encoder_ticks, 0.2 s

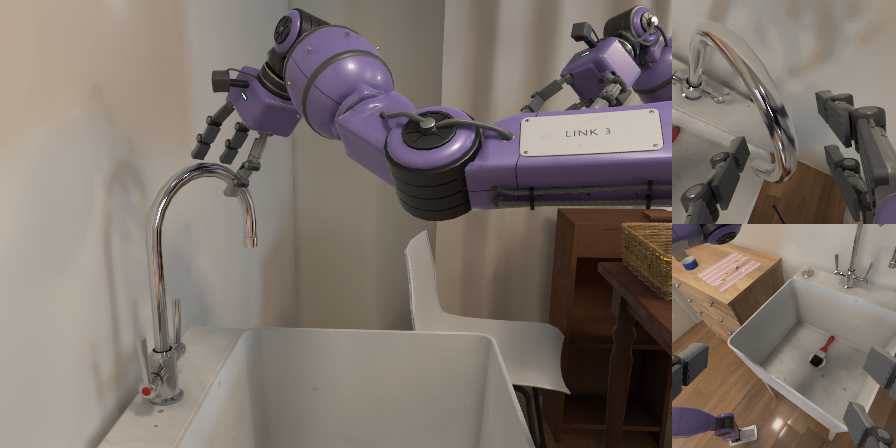R joints 66 55 -12 114 -72 83 1, 483 -31 1266, 1 80 -60, 92 -25 -31, 128. L joints 83 53 -26 62 -140 85 100, 818 381 1205, 57 23 -79, 82 -10 57, 72. Torso joints 505. Camera -63 890 1369, 74 -62 -25, -64 -76 -1
2799,2678,1912,3346,1234,2988,2058,128,2998,2647,1751,2755,456,3014,3191,72,505

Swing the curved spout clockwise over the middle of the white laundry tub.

2799,2678,1912,3345,1235,2988,2057,128,2995,2643,1749,2735,452,2988,3183,72,505
